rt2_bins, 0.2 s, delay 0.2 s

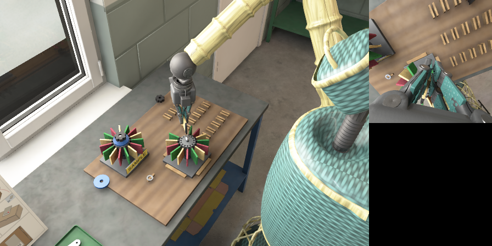R 572 -15 168, 1 1 -100, -66 -75 -1, 6. Camera 59 681 1046, 40 -56 -73, -81 -59 0

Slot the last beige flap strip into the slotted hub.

0 128 128 125 128 128 128 255
